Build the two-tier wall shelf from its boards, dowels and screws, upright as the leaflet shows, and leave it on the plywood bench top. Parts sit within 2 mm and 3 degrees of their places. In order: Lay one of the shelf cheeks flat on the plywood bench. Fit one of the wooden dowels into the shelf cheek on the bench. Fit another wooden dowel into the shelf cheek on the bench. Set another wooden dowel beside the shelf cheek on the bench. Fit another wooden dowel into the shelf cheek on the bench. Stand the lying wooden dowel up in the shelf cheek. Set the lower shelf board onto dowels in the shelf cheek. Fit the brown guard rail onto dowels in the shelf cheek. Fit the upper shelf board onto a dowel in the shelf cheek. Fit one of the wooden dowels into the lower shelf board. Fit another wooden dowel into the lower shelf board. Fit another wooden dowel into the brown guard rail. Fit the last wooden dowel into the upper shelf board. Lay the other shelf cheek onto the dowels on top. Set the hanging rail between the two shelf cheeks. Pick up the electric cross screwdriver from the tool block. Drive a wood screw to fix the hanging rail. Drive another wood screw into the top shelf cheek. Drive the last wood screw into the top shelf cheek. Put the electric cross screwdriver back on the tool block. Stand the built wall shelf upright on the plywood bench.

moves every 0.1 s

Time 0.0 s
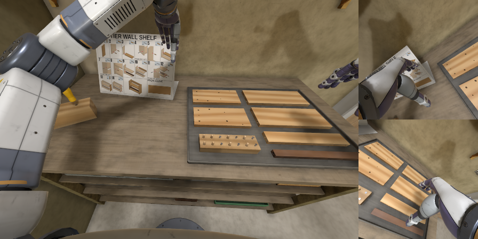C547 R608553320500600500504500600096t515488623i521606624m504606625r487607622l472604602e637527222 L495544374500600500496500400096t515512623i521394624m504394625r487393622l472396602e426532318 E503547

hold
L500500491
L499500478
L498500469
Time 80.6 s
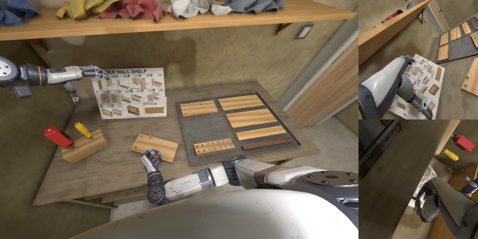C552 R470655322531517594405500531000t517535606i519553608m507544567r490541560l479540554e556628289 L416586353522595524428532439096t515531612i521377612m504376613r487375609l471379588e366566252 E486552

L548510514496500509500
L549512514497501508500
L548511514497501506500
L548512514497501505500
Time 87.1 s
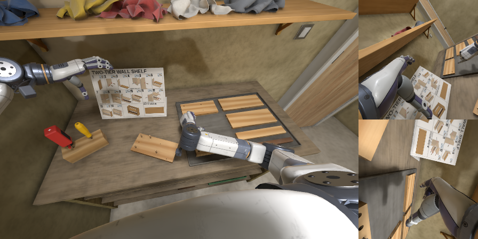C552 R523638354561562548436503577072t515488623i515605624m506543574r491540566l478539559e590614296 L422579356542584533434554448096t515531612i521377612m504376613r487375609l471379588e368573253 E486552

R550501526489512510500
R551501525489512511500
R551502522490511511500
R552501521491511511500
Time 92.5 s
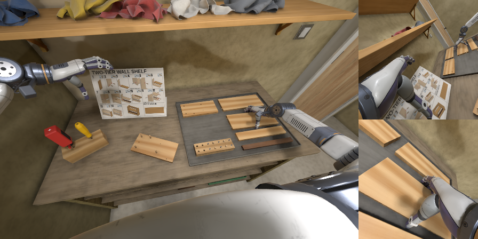C552 R615663377501600497482503598096t515485622i521622614m504620617r487615617l472596607e626587278 L422579356542584533434554448096t515531612i521377612m504376613r487375609l471379588e368573253 E486552

R500502501500500501500t502547501i499478507m500487503r501495502
Rt503564492i499470508m500483504r501492503
Ri499474506r500497501
Ri499473506r500497501
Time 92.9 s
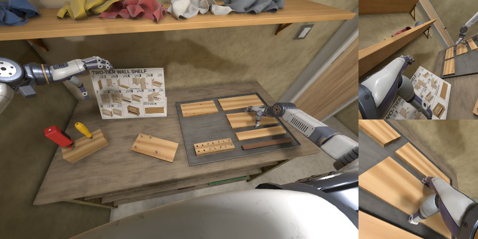C552 R615663377501600496482504598096t515497624i521615617m503615618r487614617l472612596e626587278 L422579356542584533434554448096t515531612i521377612m504376613r487375609l471379588e368573254 E486552

Rt503557491m501486502r500496501
Ri500473506r501494502
Rr501493502
Rr500492503
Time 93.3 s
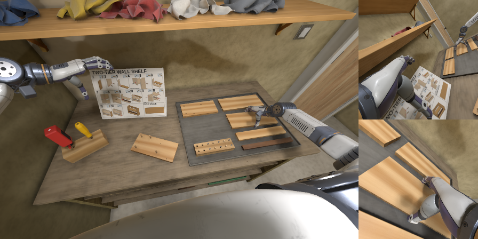C552 R615663377501600496482504598096t515497624i521615617m504615618r487615617l472612596e626587278 L422579356542584533434554448096t515531612i521377612m504376613r487375609l471379588e368573253 E486552

hold
hold
Rr500494502
hold
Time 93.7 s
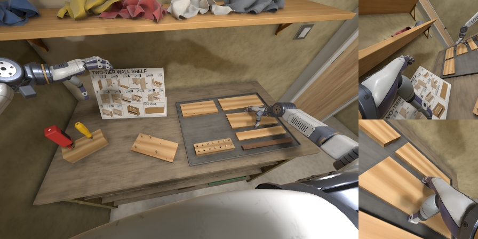C552 R615663377501600496482504598096t515497624i521615617m504615618r487615617l472612596e626587278 L422579356542584533434554448096t515531612i521377612m504376613r487375609l471379588e368573253 E486552

hold
hold
hold
hold
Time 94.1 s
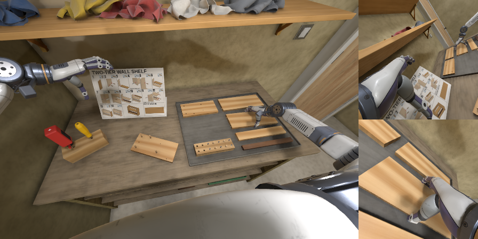C552 R615663377501600496482504598096t515497624i521615617m504615618r487615617l472612596e626587278 L422579356542584533434554448096t515531612i521377612m504376613r487375609l471379588e368573253 E486552

hold
hold
hold
hold
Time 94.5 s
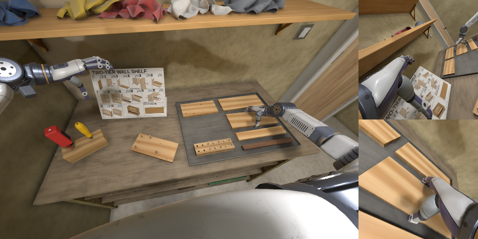C552 R615663377501600496482504598096t515497624i521615617m504615618r487615617l472612596e626587278 L422579356542584533434554448096t515531612i521377612m504376613r487375609l471379588e368573253 E486552

Lt508495504i501498499m500499500
Lt539470508i502492495m500496500r500497499
Lt561439498i504488492m500483496r498491497l497500500
Lt555412477i504487490m500477492r497488494l494499498
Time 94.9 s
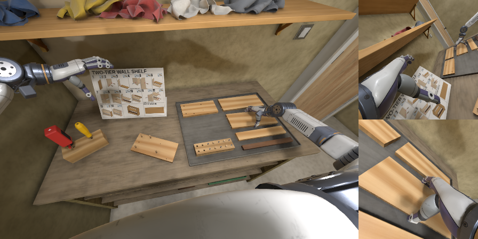C552 R615663377501600496482504598096t515497624i521615617m504615618r487615617l472612596e626587278 L422579356542584533434554448096t555503619i523369608m504368613r487371608l470379589e368573253 E486552

Lt517404460i504489490m500481491r496485490l491497496
Lt480424463i502492492l492498497
Lt470457480r498494495l495498497
Lm500498499r499498498l497498497
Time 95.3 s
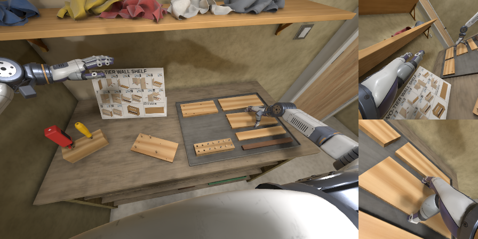C552 R615663377501600496482504598096t515497624i521615617m504615618r487615617l472612596e626587278 L422579356542584533434554448038t570406578i527357598m504350604r483357599l462379588e368573253 E486552

Rt502557490r501493502 Lt491495498m500498499
Lt496498500m500498498
Ll500498497
Rt502557491i500473506r500491503 Ll500498497
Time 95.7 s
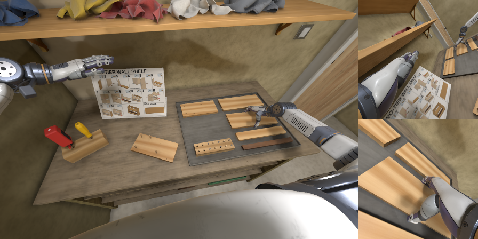C552 R615663377501600496482504598096t515497624i521615617m504615618r487615617l472612596e626587278 L422579356542584533434554448030t556396575i527357597m504347602r482355597l460378587e368573253 E486552

hold
Lt501500499
hold
Lt500500499
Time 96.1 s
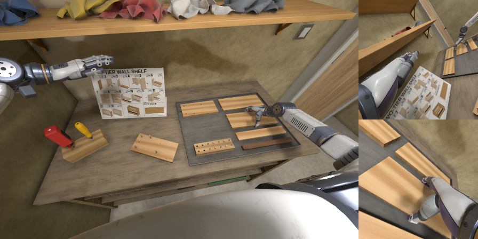C552 R615663377501600496482504598096t515497624i521615617m504615618r487614617l472612596e626587278 L422579356542584533434554448030t556396574i527357597m504347602r482355597l461378587e368573253 E486552

Lt499500500
hold
hold
hold
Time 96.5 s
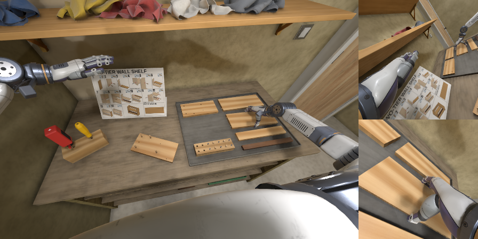C552 R615663377501600496482504598096t515497624i521615617m504615618r487614617l472612596e626587278 L422579356542584533434554448030t555396574i527357597m504347602r482355597l461378587e368573253 E486552

hold
hold
hold
hold
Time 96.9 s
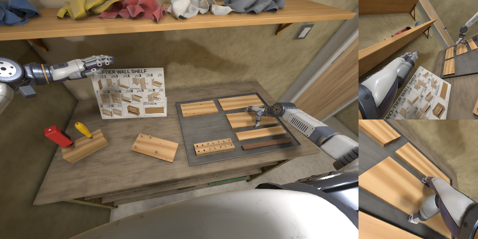C552 R615663377501600496482504598096t515497624i521615617m504615618r487614617l472612596e626587278 L422579356542584533434554448030t555396574i527357597m504347602r482355597l461378587e368573253 E486552

hold
hold
R500500501
R500491501
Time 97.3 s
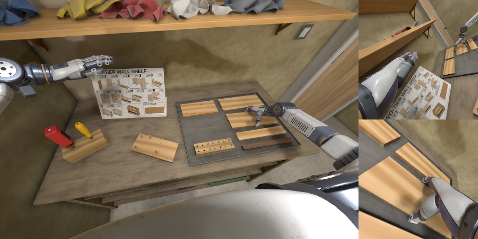C552 R615663376501600496482504598096t515497624i521615617m504615618r487614617l472612596e626587278 L422579356542584533434554448030t555396574i527357597m504347602r482355597l461378587e368573253 E486552

R498478501
R491464497501498502500
R481457491501495505500
R467465485501492508500
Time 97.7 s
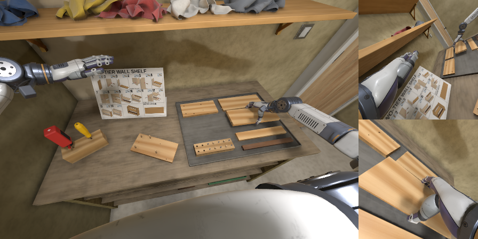C552 R611651375498600497479502598096t515497624i521615617m504615618r487615617l472612596e631578275 L422579356542585533434553448030t555396574i527357597m504347602r482355597l461378587e368573253 E486552

R456477481501490511500
R451487479501489513500
R451488480501489514500e504492494
R451488480500490515500e502498494
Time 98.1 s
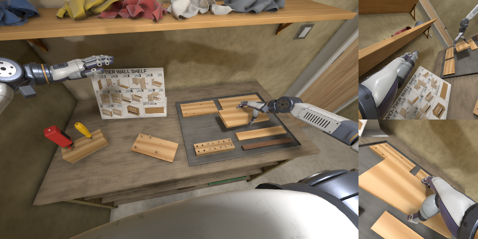C552 R592643367482598497465496593096t515497624i521615617m504615618r487615617l472612596e634571272 L422579356542584533434553448030t555396574i527357597m504347602r482355597l461378587e368573253 E486552

R451487480499491516500e500506494
R452487481498493517500
R451487482498495518500
R452486483497496519500
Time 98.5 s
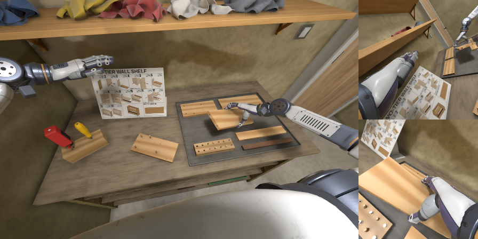C552 R571638359460591492457489589096t515497624i521615617m504615618r487615617l472612596e633576269 L422579356542585533434553448030t555396574i527357597m504347602r482355597l461378587e368573253 E486552

R452486483497497519500
R453485484496499520500t501556491m500485503r501490503
R454486485496500520500e491524494
R456486486495502520500e490524494
